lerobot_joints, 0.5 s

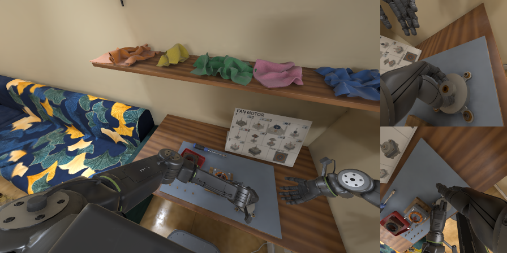R joints 80 72 -110 100 119 -51 99, 438 -260 218, 0 94 -34, 0 -34 -94, 25, tips 58 74 73, 27 108 93, 5 115 98, -17 109 94, -38 91 81. L joints 51 -2 -104 76 23 -44 53, 382 -181 51, -1 0 -100, -60 80 1, 31, tips 13 -16 104, 20 -58 105, 5 -59 105, -8 -34 52, -17 -33 47. Torso joints 840. Base. Camera 130 24 752, 66 23 -71, 33 -94 0
{"right_j1.pos": 80.5, "right_j2.pos": 72.2, "right_j3.pos": -109.5, "right_j4.pos": 99.8, "right_j5.pos": 118.6, "right_j6.pos": -50.7, "right_j7.pos": 99.2, "right_grip.pos": 31, "right_thumb_x.pos": 57.9, "right_thumb_y.pos": 73.5, "right_thumb_z.pos": 72.8, "right_index_x.pos": 26.7, "right_index_y.pos": 107.8, "right_index_z.pos": 92.8, "right_middle_x.pos": 4.8, "right_middle_y.pos": 115.1, "right_middle_z.pos": 97.9, "right_ring_x.pos": -17.3, "right_ring_y.pos": 108.6, "right_ring_z.pos": 93.5, "right_little_x.pos": -38.0, "right_little_y.pos": 91.4, "right_little_z.pos": 81.3, "left_j1.pos": 50.8, "left_j2.pos": -1.5, "left_j3.pos": -104.4, "left_j4.pos": 75.5, "left_j5.pos": 22.9, "left_j6.pos": -43.7, "left_j7.pos": 52.8, "left_grip.pos": 38, "left_thumb_x.pos": 12.6, "left_thumb_y.pos": -15.5, "left_thumb_z.pos": 104.4, "left_index_x.pos": 19.7, "left_index_y.pos": -58.3, "left_index_z.pos": 105.4, "left_middle_x.pos": 5.0, "left_middle_y.pos": -59.1, "left_middle_z.pos": 105.0, "left_ring_x.pos": -8.5, "left_ring_y.pos": -33.6, "left_ring_z.pos": 52.2, "left_little_x.pos": -17.5, "left_little_y.pos": -32.8, "left_little_z.pos": 47.4, "t1.pos": 840.3, "forward.pos": 0.0, "left.pos": 0.0, "turn_left.pos": 0.0}

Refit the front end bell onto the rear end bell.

{"right_j1.pos": 80.5, "right_j2.pos": 72.2, "right_j3.pos": -109.5, "right_j4.pos": 99.9, "right_j5.pos": 118.5, "right_j6.pos": -50.7, "right_j7.pos": 99.3, "right_grip.pos": 31, "right_thumb_x.pos": 58.1, "right_thumb_y.pos": 73.7, "right_thumb_z.pos": 72.8, "right_index_x.pos": 26.7, "right_index_y.pos": 107.5, "right_index_z.pos": 93.4, "right_middle_x.pos": 4.9, "right_middle_y.pos": 114.3, "right_middle_z.pos": 98.6, "right_ring_x.pos": -17.3, "right_ring_y.pos": 108.0, "right_ring_z.pos": 94.2, "right_little_x.pos": -38.1, "right_little_y.pos": 91.5, "right_little_z.pos": 81.2, "left_j1.pos": 51.8, "left_j2.pos": -1.0, "left_j3.pos": -103.9, "left_j4.pos": 77.8, "left_j5.pos": 23.6, "left_j6.pos": -45.3, "left_j7.pos": 52.7, "left_grip.pos": 19, "left_thumb_x.pos": 14.4, "left_thumb_y.pos": -34.6, "left_thumb_z.pos": 100.6, "left_index_x.pos": 18.7, "left_index_y.pos": -49.4, "left_index_z.pos": 103.3, "left_middle_x.pos": 5.0, "left_middle_y.pos": -49.9, "left_middle_z.pos": 102.1, "left_ring_x.pos": -8.4, "left_ring_y.pos": -34.0, "left_ring_z.pos": 48.5, "left_little_x.pos": -17.9, "left_little_y.pos": -34.1, "left_little_z.pos": 43.2, "t1.pos": 840.4, "forward.pos": -0.1, "left.pos": 0.0, "turn_left.pos": 0.0}
